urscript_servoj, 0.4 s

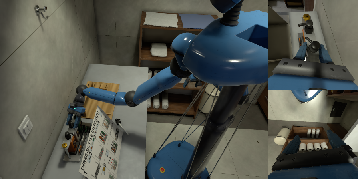R joints 5 -39 143 0 -90 22, 251 -231 959, 24 -2 -97, 45 89 9, 94. L joints 37 35 61 -43 -86 -101, 456 688 991, -30 62 -73, 89 45 1, 43. Torso joints 775. Base. Camera -352 888 1979, 56 -49 -67, -64 -77 2
servoj([0.0905, -0.6818, 2.4978, 0.0029, -1.5733, 0.3883]) # right
rq_move(0) # right
servoj([0.6469, 0.6023, 1.0611, -0.7425, -1.5086, -1.7607]) # left
rq_move(138) # left
set_torso([0.775])
set_base([0.000, 0.000, 0.0000])

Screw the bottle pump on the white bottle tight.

servoj([0.7774, 0.7594, 0.9412, -0.3366, -1.6744, -1.6395]) # left
